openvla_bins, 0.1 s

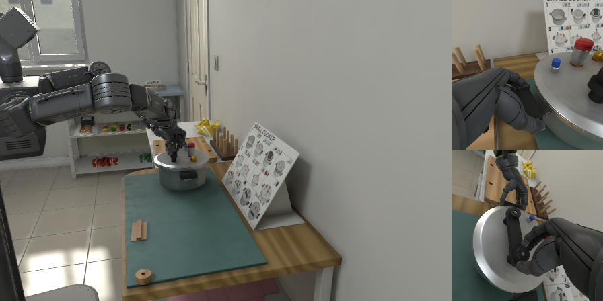R -200 -4 1394, -1 94 33, 35 -31 88, 26, tips 10 19 104, 20 57 106, 5 58 105, -8 36 47, -18 35 43. L -214 10 1584, 18 93 -33, -96 9 -26, 60, tips 13 -3 104, 18 -76 105, 4 -76 105, -11 -76 102, -23 -77 91. Base. Camera 624, 0 -94 -33

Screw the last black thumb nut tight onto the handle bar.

128 128 128 128 128 128 118 128 128 128 128 128 128 128 128 128 128 127 129 128 127 129 128 128 128 128 128 128 144 128 128 128 128 128 128 128 128 128 128 128 128 128 128 128 128 128 128
